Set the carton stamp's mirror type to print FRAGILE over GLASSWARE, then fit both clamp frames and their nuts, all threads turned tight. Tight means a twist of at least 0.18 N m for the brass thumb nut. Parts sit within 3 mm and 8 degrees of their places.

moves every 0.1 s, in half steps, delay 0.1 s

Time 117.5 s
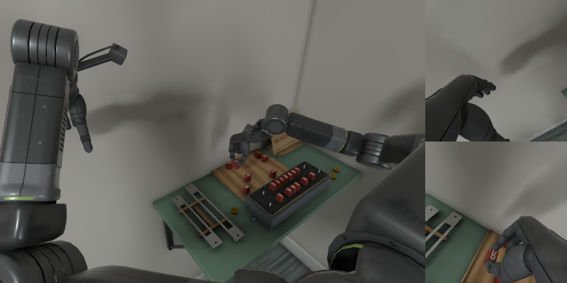C533 R522641431487598483429503570006t515531624i516560625m506544565r491541558l479541552e620609402 L430570368500600500560500420096t515512623i521394624m504394625r487393622l472396602e447574290

R544498443501400496500t502514495m500501498r499501499l500501499
R543498447501400499500
R541498451501400499500
R542498457503400497500t502514496m500500499r500502499
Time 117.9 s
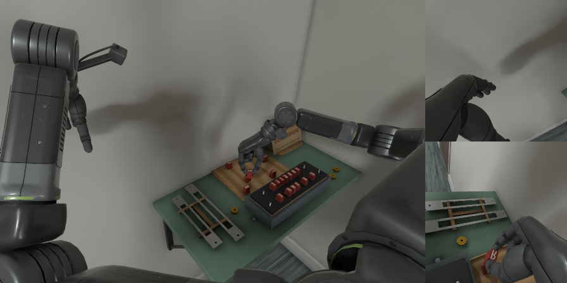C533 R532641419504598482400505506006t515531624i516560625m507545563r490542556l478542551e628604405 L430570368500600500560500420096t515512623i521394624m504394625r487393622l472396602e447574290

R542498460503400497500
R543498461504400499500
R543498467503400500500
R545500471503400500500
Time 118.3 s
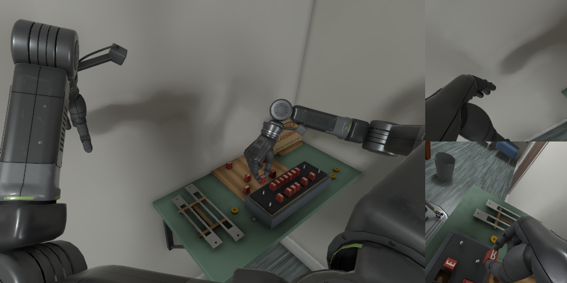C533 R542641412515599493421508439006t515531624i516560625m507545562r490543556l478542551e624601407 L430570368500600500560500420096t515512623i521394624m504394625r487393622l472396602e447574290

R543498478504400501500
R543500481504400501500e473480513
R544498486503400503500e483454523
R545498491503402503500e491434530
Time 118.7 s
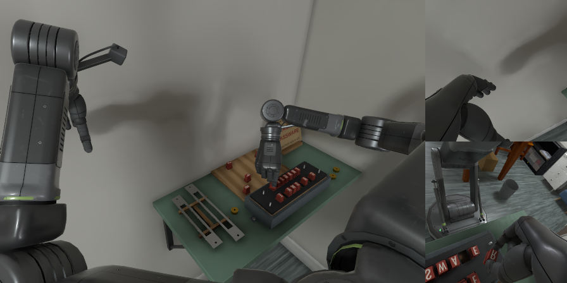C533 R550641408514599507482510402006t515531624i516560625m507545562r490543556l478542551e619598409 L430570368500600500560500420096t515512623i521394624m504394625r487393622l472396602e447574290

R545500496503406503500e495430528
R542508499501412504500e496440521
R534524502500430503500e496466510
R523540502499454501500
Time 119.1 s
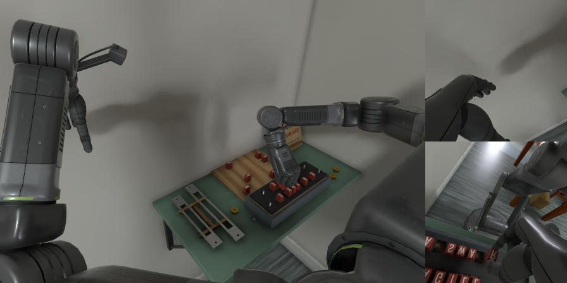C533 R559642407503599515546512412006t515531624i516560625m507545562r490543556l478542551e618585415 L430570368500600500560500420096t515512623i521394624m504394625r487393622l472396602e446574290

R511542503500476500500
R504532501
R501516499
hold
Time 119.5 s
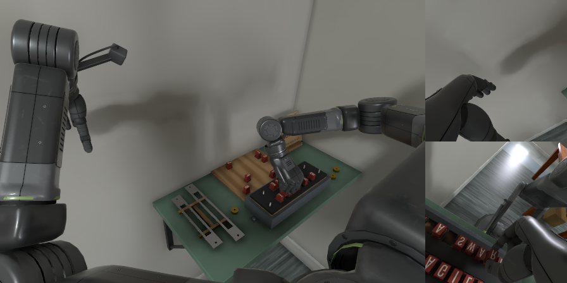C533 R561650408500599515559512420006t515531624i516560625m507545562r490543556l478542551e617586414 L430570368500600500560500420096t515512623i521394624m504394625r487393622l472396602e447574290

hold
hold
R501500499
R500504500497500500500
R501508499
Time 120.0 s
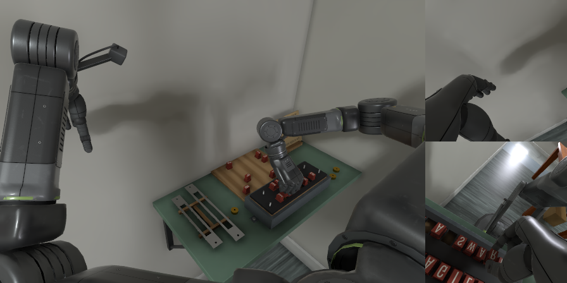C533 R561651408500599515559512420006t515531624i516560625m507545562r490543556l478542551e617586414 L430570368500600500560500420096t515512623i521394624m504394625r487393622l472396602e447574290

R504508499497500500500
R507504498
R504502499500500489500
R494502497501500473500e443498501
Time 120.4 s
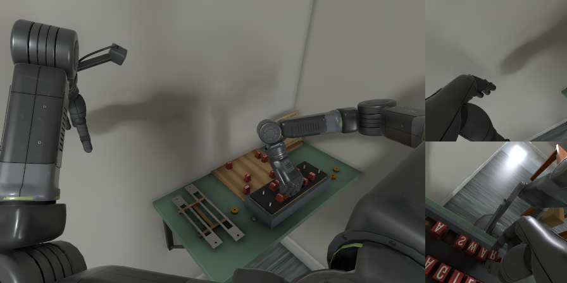C533 R561652408501599513559510420006t515531624i516560625m507545562r490543556l478542551e617587414 L430570368500600500560500420096t515512623i521394624m504394625r487393622l472396602e447574290

R486506497499500463500e417492500
R489508500501500473500e436490500
R494508500e470492499
R501506499e492496500
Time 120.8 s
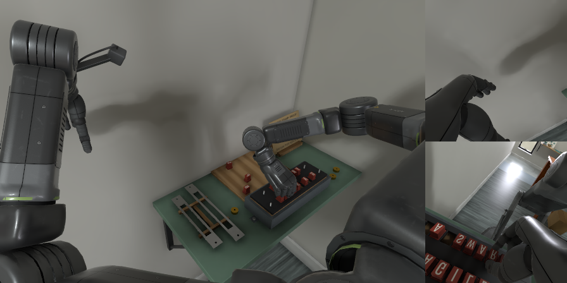C533 R560654408521597514560498420006t515531624i516560625m507545562r490543556l478542551e605586414 L430571368500600500560500420096t515512623i521394624m504394625r487393622l472396602e447574290

R503504500e497498500
hold
hold
hold
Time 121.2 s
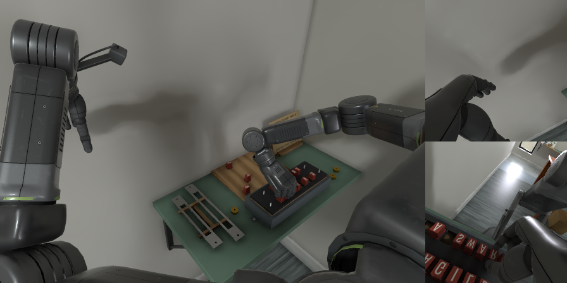C533 R560654408521597514560499420006t515532624i516560625m507545562r490543556l478542551e604585414 L430570368500600500560500420096t515512623i521394624m504394625r487393622l472396602e446574290

Rt501510497i502490497
Rt500503499i500497499e494488503
Rt500499500i500501500
Rt500498500i500501500
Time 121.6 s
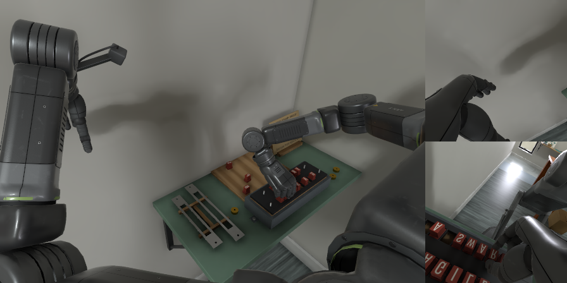C533 R560654408521597514560499420007t515531624i515561626m507545562r490543556l478542551e603584414 L430570368500600500560500420096t515512623i521394624m504394625r487393622l472396602e447574290

Rt500498500i500501500e496494501
R501498499t500497500i500502500
R501488499t500496500i499504500
R503478500t500497500
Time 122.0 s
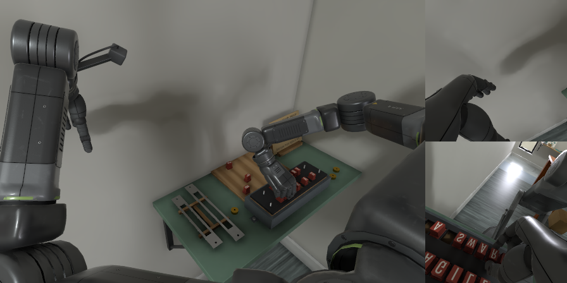C533 R560655408521597514560499420011t515529624i515564626m507545562r490543556l478542551e603582415 L430570368500600500560500420096t515512623i521394624m504394625r487393622l472396602e447574290

R502458507499506501500t500499500i500503499m500499504r500498504l500499503e506466508
R500444520496514507500r500499504e513454512
R497450547492528514500i500501500m500499508r500498507l501498506e530468509
R497468572486544523500m500500505r500500504e538488506
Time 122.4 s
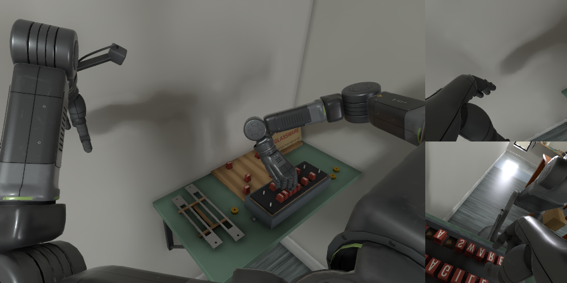C533 R559646411518598511554499416014t515527624i515567625m507544566r490542559l478541554e605576416 L430570368500600500560500420096t515512623i521394624m504394625r487393622l472396602e446574290

R496484596486558531500r500500504l500500503e542498502
R494494610491568538500m500500502r500500502l500500502e542506499
R494500613494572541500m500500502r500500502l500500502
R495500612499572541500
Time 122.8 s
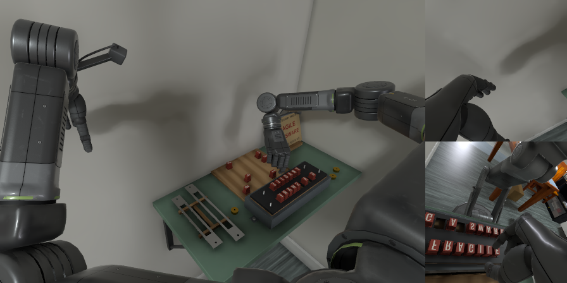C533 R557643431496600498513499401014t515527624i515568626m507543571r490541564l478540558e613575417 L430570368500600500560500420096t515512623i521394624m504394625r487393622l472396602e447574290

R494500608507572542500m500500502r500499501
R492506606512574542500m500500502r500499501l501500501
R491524605518574539500
R489542603521572536500m499500502r500500501
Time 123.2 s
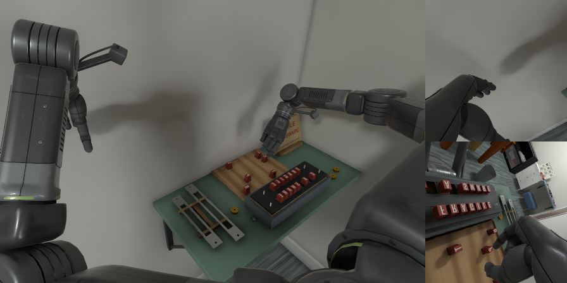C533 R554644455469594512461499408014t515527624i515568626m507543573r490540565l479539559e621580416 L430570368500600500560500420096t515512623i521394624m504394625r487393622l472396602e447574290

R488562599525568532500
R488572588526562528500
R490560560522544518500
R494540535514528511500
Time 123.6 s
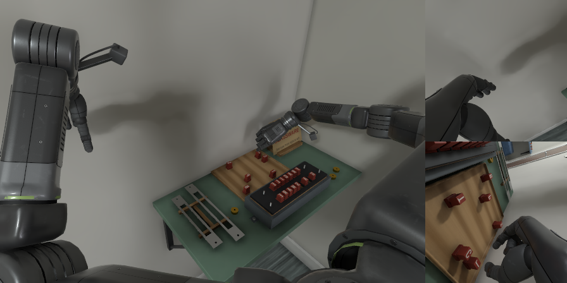C533 R552656476463582543424499435014t515527624i515568626m506543574r490541566l479539560e625589412 L430570368500600500560500420096t515512623i521394624m504394625r487393622l472396602e447574290

R495518514509514505500
R499508501
hold
hold
